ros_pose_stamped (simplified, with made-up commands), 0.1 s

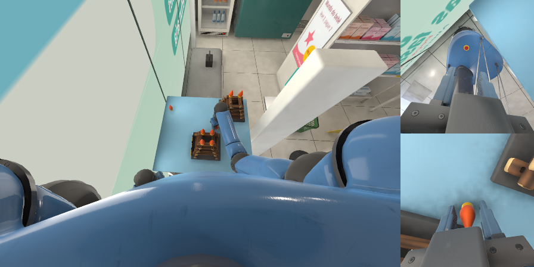R 508 -170 20, 0 0 -100, 34 -94 0, 42. L 171 204 84, 0 0 -100, 50 -86 0, 42. Base. Camera 90 -7 860, 41 -5 -91, -11 -99 0
right_pose: {position: {x: 0.5084, y: -0.1702, z: 0.0202}, orientation: {x: 0.985, y: 0.174, z: 0.000, w: 0.002}}
right_gripper: {position: 0.0423}
left_pose: {position: {x: 0.1712, y: 0.2042, z: 0.0842}, orientation: {x: -0.965, y: -0.261, z: -0.002, w: 0.001}}
left_gripper: {position: 0.0420}
base: {forward: 0.0000, left: 0.0000, turn_left: 0.000}

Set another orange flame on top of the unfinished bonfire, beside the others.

right_pose: {position: {x: 0.5084, y: -0.1702, z: 0.0181}, orientation: {x: 0.984, y: 0.178, z: -0.001, w: 0.002}}
right_gripper: {position: 0.0023}
left_pose: {position: {x: 0.1711, y: 0.2042, z: 0.0842}, orientation: {x: -0.965, y: -0.261, z: -0.002, w: 0.001}}
